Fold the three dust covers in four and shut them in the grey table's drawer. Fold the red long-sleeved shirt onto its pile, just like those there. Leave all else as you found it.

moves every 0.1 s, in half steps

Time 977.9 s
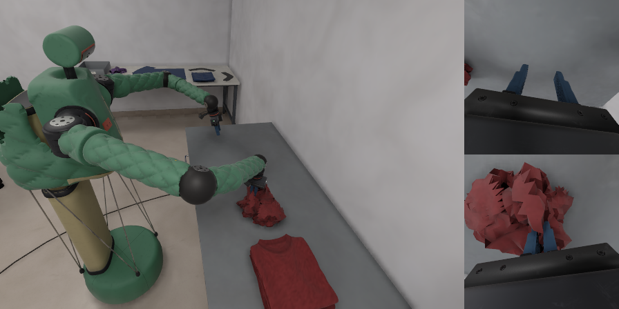C536 R542728476500600500408500538008e478623378 L489700586522598499501501600050e383643672

R499392510e502458507 L495490514474482517500e504504496
R498398509e502464507 L495492514474482517500e499510499
R500394508e500462506 L495490514473482519500
R500394508e502464510 L495492514473482519503
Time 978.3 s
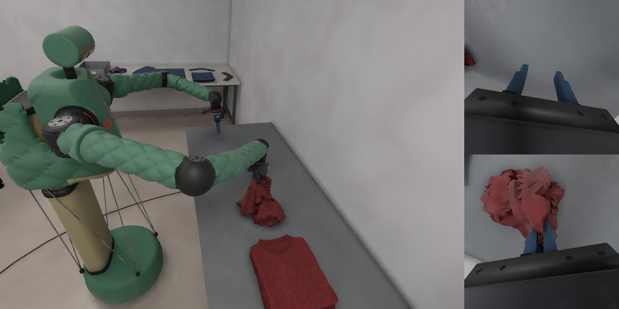C536 R542707479500600500408500538008e477613377 L488699589510598483487519597050e380644674

R498394509e502460513 L495490514473482519500
R498394509 L495490514473482519500
R496394513501502499500 L496488513473482519500
R494400516503504497500e502466515 L498488514474482517500
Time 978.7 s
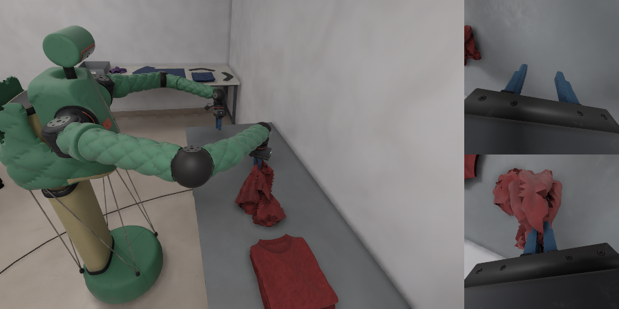C536 R542686481501600501408501539008e475604375 L488697593501594465471534590053e377645675

R491398522503508494500e501460517 L496488513476482518500
R489400528502510491500e501460520 L496488513476482518500
R489400530504512490500e503466521 L498488514474482517500
R488402532505512491500e503464524 L498488514474482517500
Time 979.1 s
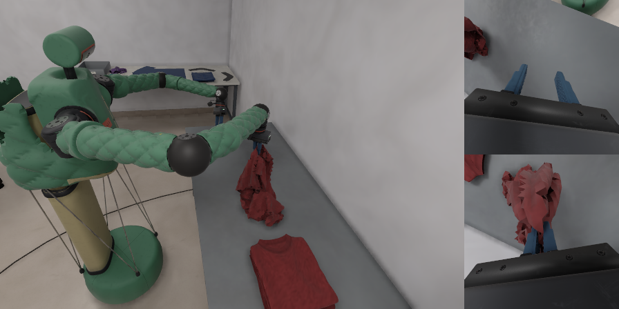C536 R540666487507600502411505546008e474594376 L488695596495586448455544578053e374647675

R486400531505512491500e500460521 L498488514474482517500
R486398531504512490500e500460524 L499488513473482519503
R487398529504512490500e502462528 L499486513473482519500
R488400532505512491500e500460530 L499486513473482519500
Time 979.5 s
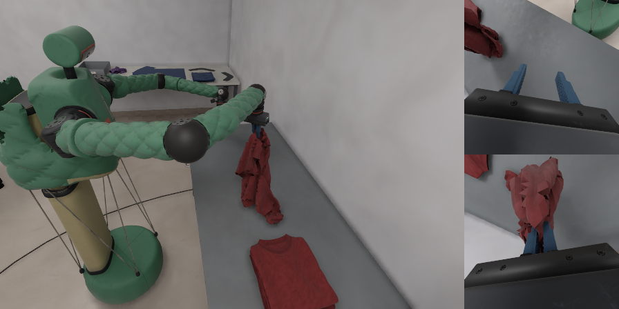C536 R538646494514599504416509553008e472585378 L488693599492573432440551562056e371649676

R486400531505512491500e500460530 L498486514474482517500
R487400529504512490500e500462533 L498486514474482517500
R487398529505514488500e499460534 L499486516474482517500
R486400531505514488500e499460537 L501486514473482519500
